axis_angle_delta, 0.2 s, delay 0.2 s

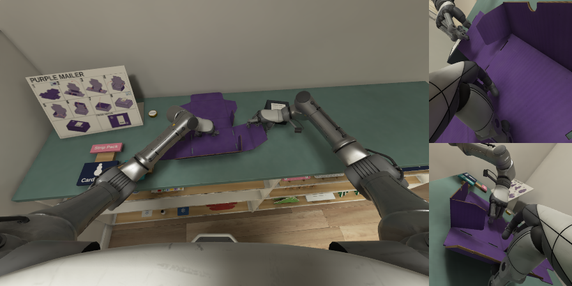R 648 -197 64, 5 41 -91, 11 90 42, 31, tips 14 17 122, 17 83 123, 7 47 81, -11 43 72. L 651 40 7, 26 0 -96, -8 100 -2, 31, tips 14 -18 122, 16 -83 123, 7 -47 80, -11 -43 72. Base. Head 0 55. Camera 124 -1 703, 57 0 -82, 0 -100 0

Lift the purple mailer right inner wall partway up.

right position: -0.9 4.8 3.7; rotation: -0.91 0.41 0.03 1.4; gripper: 2.9; thumb: 0.0 0.2 0.0; middle: 0.0 0.0 0.0; ring: 0.0 0.0 0.0
left position: -0.2 -0.1 -1.2; rotation: -0.75 0.64 -0.17 0.6; gripper: 1.6; thumb: 0.1 -0.6 0.2; index: 0.0 -0.1 0.1; middle: 0.0 0.0 0.1; ring: 0.0 0.0 0.1
base: 0.0 0.0 0.0
